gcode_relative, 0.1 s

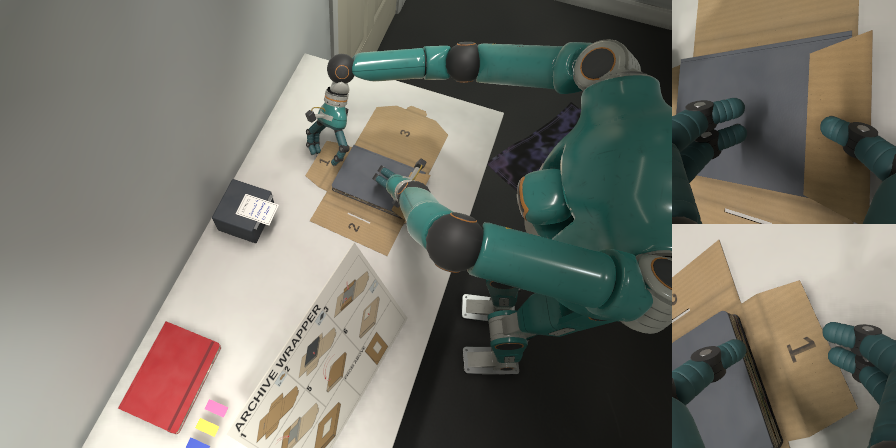R 620 -228 35, 15 59 -79, 70 -63 -33, 62, tips 0 -39 137, 12 37 138, -12 44 140. L 428 -151 45, 11 -59 -80, -86 34 -37, 58, tips 0 37 136, 12 -38 138, -12 -37 138. Base. Camera 509 551 1239, 5 -44 -90, -100 -8 -2

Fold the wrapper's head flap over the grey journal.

T1 G91 G1 X-1.5 Y0.2 Z5.8 A0.3 B0.5 C0.0 S47.6
T2 G91 G1 X0.0 Y0.0 Z0.0 A0.0 B0.0 C0.0 S64.2
